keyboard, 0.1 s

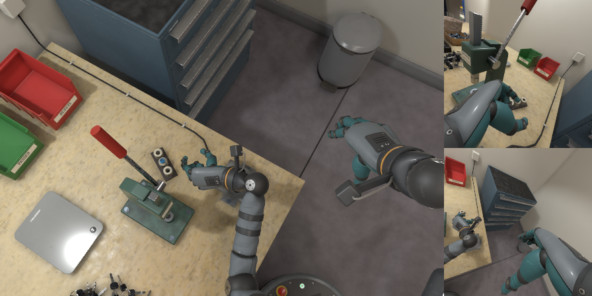R 225 645 225, 0 100 0, -24 0 97, 96, tips 15 -12 123, 21 106 124, 4 106 125, -13 107 122, -28 104 102. L -82 984 359, -32 57 75, 91 -1 40, 23, tips 15 -20 124, 15 -73 126, 6 -44 75, -10 -40 66, -21 -39 60. Camera 1128, 0 93 36, 100 0 0

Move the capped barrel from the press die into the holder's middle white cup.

esc
